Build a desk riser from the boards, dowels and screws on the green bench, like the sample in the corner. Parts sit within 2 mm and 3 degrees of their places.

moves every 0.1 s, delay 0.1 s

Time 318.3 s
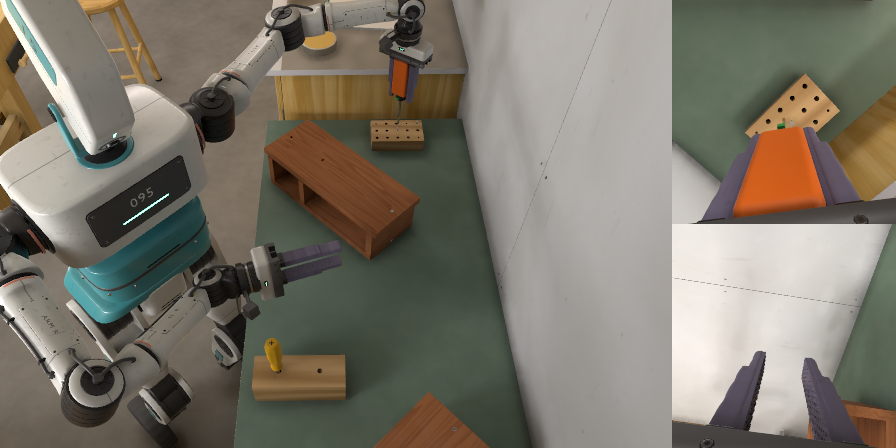C552 R498741422595500532500600500040e400717337 L540753560499600499417500556042e466693549

L502513515501494500500
L501505505
hold
hold
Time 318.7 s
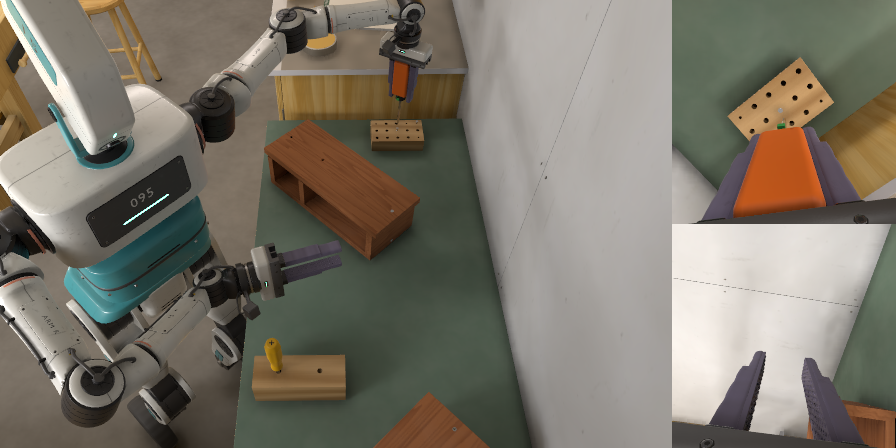C552 R498741422595500532500600500040e400718337 L541758566499600500413499550042e468694549

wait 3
L500500499
hold
hold
L500499498
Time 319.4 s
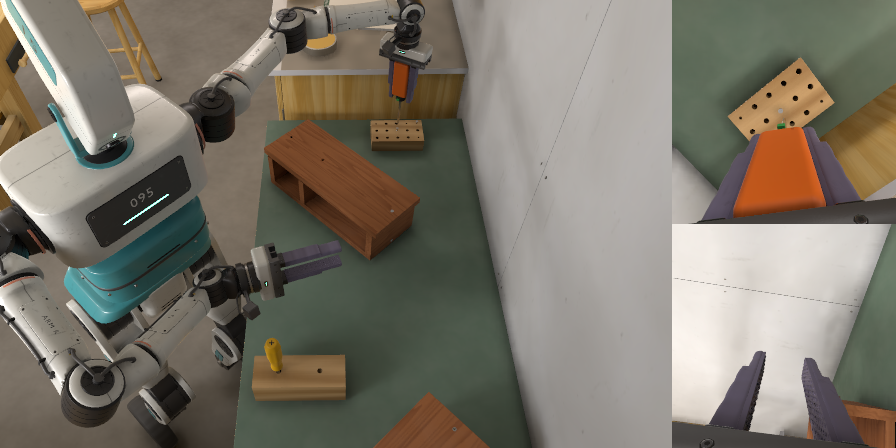C552 R498741422595500532500600500040e400718337 L541758566499600500413499550042e468694549

L498498494
L497497491499500499500
L498499493
L499503497
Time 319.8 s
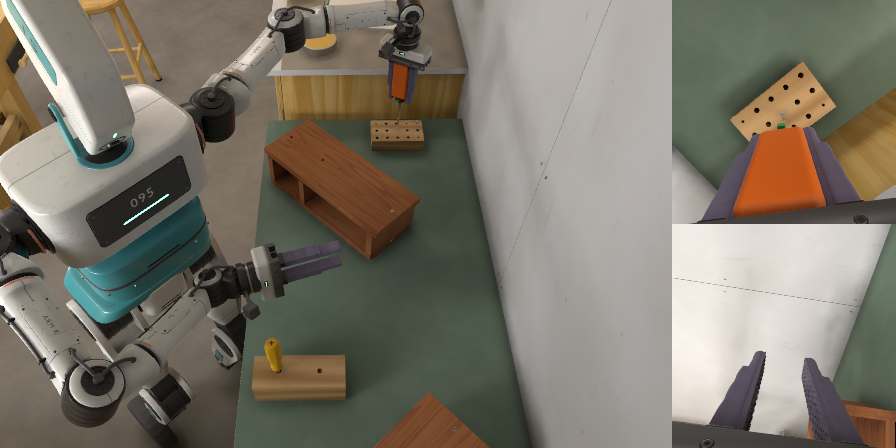C552 R498741422595500532500600500040e400718337 L540758563500600499413500550042e466693550

L500504499
L500502500
L500502500
L499503500
